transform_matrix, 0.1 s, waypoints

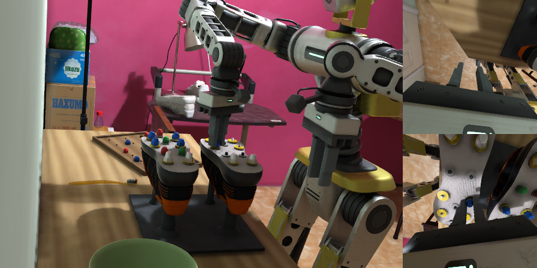R 358 -6 989, 0 0 -100, 94 33 0, 16. L 330 358 1047, 0 0 -100, -14 -99 0, 30. Base. Camera 892 1043 1350, -41 -87 -28, -91 39 12
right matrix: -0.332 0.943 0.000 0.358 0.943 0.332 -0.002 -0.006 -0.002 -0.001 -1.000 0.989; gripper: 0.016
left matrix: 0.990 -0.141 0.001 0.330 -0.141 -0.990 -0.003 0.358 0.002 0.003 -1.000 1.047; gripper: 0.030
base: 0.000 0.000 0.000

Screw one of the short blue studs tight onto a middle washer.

right matrix: -0.343 0.939 0.006 0.358 0.939 0.343 -0.001 -0.005 -0.003 0.005 -1.000 0.989; gripper: 0.027
left matrix: 0.990 -0.141 0.001 0.330 -0.141 -0.990 -0.003 0.359 0.001 0.003 -1.000 1.047
